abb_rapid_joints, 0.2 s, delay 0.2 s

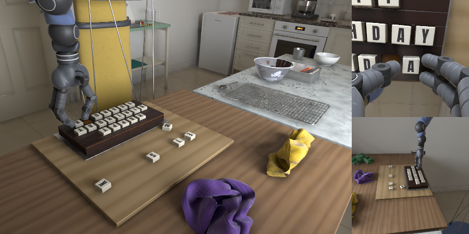R joints 88 59 -129 114 -52 -17 -140, 560 -410 76, 1 0 -100, 17 -99 0, 31, tips 0 -27 177, 15 26 179, -15 26 178. Torso joints 885. Base. Camera 1334 -627 475, -69 56 -46, 61 79 4
MoveAbsJ [88.3,58.9,-129.4,113.8,-51.5,-17.1,-140.2], vmax, fine, tool0;
g_MoveTo 31.0;
Set_thumb [0.0,-27.3,176.9];
Set_index [15.2,26.4,178.6];
Set_middle [-15.2,26.1,178.2];
Set_torso [885.1];
Set_base [0.0,0.0,0.0];

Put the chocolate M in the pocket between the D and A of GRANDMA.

MoveAbsJ [85.7,51.5,-122.7,112.2,-56.7,-16.2,-139.9], vmax, fine, tool0;
g_MoveTo 36.0;
Set_thumb [0.0,-30.3,176.9];
Set_index [15.2,28.3,178.6];
Set_middle [-15.2,28.0,178.2];
Set_torso [883.5];
